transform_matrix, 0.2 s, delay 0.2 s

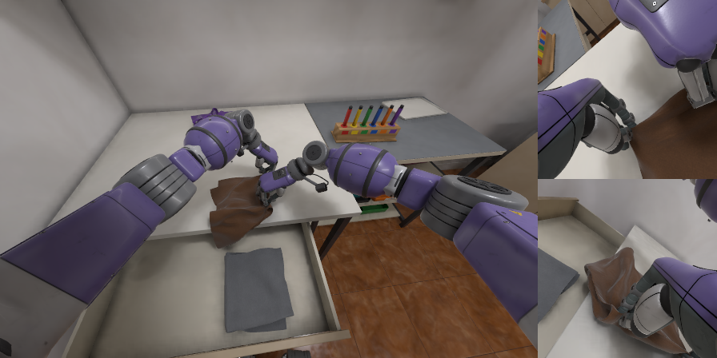R 492 6 835, -2 20 -98, -12 97 20, 0, tips 13 40 123, 21 50 125, 4 51 126, -13 52 122. L 617 23 835, 2 20 -98, -12 97 20, 0, tips 15 -52 119, 25 -56 125, 5 -39 118, -10 -42 58. Base. Head 0 49. Camera 159 0 1326, 66 0 -75, 0 -100 0
right matrix: -0.992 -0.121 -0.023 0.492 -0.123 0.972 0.199 0.006 -0.002 0.200 -0.980 0.835; gripper: 0.000; thumb: 0.013 0.040 0.123; index: 0.021 0.050 0.125; middle: 0.004 0.051 0.126; ring: -0.013 0.052 0.122
left matrix: -0.993 -0.118 0.016 0.617 -0.112 0.973 0.201 0.023 -0.039 0.198 -0.979 0.835; gripper: 0.000; thumb: 0.015 -0.052 0.119; index: 0.025 -0.056 0.125; middle: 0.005 -0.039 0.118; ring: -0.010 -0.042 0.058
base: 0.000 0.000 0.000
head: 0.002 0.850

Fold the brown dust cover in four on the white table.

right matrix: -0.992 -0.120 -0.023 0.492 -0.123 0.972 0.199 0.005 -0.001 0.201 -0.980 0.834; gripper: 0.033; thumb: 0.015 0.023 0.124; index: 0.021 0.070 0.125; middle: 0.004 0.070 0.125; ring: -0.013 0.070 0.121
left matrix: -0.993 -0.118 0.016 0.617 -0.112 0.973 0.201 0.022 -0.039 0.198 -0.979 0.836; gripper: 0.035; thumb: 0.015 -0.021 0.125; index: 0.023 -0.071 0.125; middle: 0.006 -0.070 0.126; ring: -0.010 -0.040 0.066
